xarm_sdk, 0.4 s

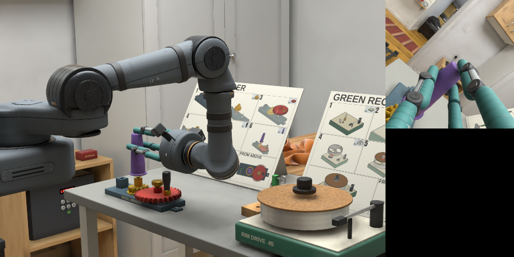R 437 84 155, -1 100 2, 1 -2 100, 37. Base. Camera -551 -1209 482, 66 73 -18, 74 -68 -2
arm.set_servo_cartesian([437.1, 83.8, 154.5, 89.0, -0.7, -179.5])
arm.set_gripper_position(243)
base.move(0.0, 0.0, 0.0)

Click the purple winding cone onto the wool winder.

arm.set_servo_cartesian([437.3, 83.9, 144.2, 89.2, -1.1, -179.5])
arm.set_gripper_position(180)
base.move(0.0, 0.2, 0.0)
